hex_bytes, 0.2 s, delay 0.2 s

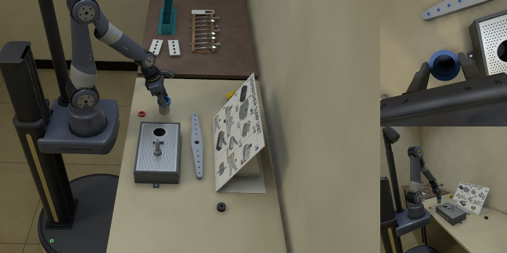R -84 1206 1439, 34 94 0, 0 0 -100, 57. Base. Camera 1332, 1 69 73, 100 -2 0

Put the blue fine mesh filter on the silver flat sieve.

874A24734733806A13926800800800
